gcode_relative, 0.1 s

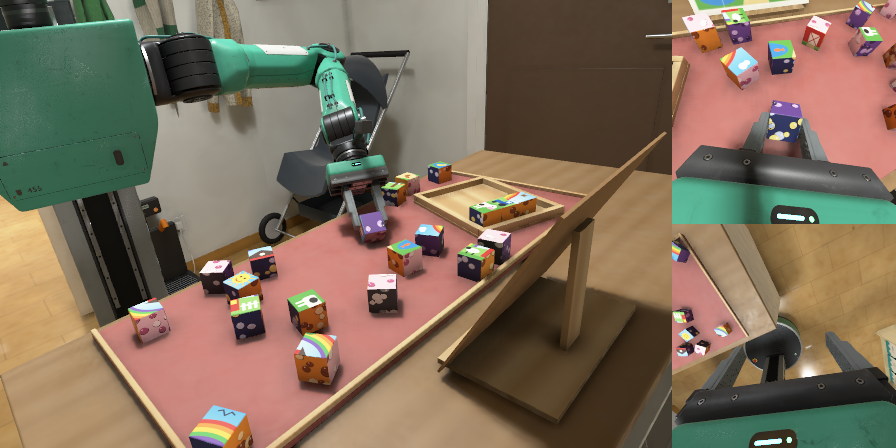R 515 -199 330, 0 0 -100, 0 -100 0, 110. L 410 449 46, 71 -19 -68, -26 -96 -1, 40. Base. Camera 1077 72 385, -83 38 -41, 46 88 -11

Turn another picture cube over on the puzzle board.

T2 G91 G1 X-4.9 Y1.1 Z-4.8 A0.0 B0.0 C0.0 S38.2
